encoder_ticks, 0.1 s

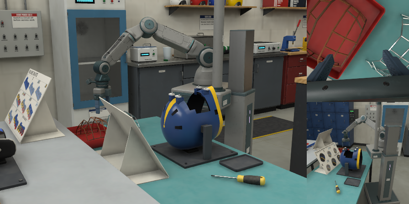R joints -38 59 27 79 -31 49 60, 426 494 889, 1 1 -100, 22 -97 0, 95. Torso joints 595. Base. Camera -841 1827 1331, 56 -80 -22, -82 -57 -1
1619,2717,2352,2942,1696,2608,2736,95,595,0,0,2048

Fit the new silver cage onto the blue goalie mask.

1610,2673,2283,3009,1771,2558,2969,95,595,0,0,2048
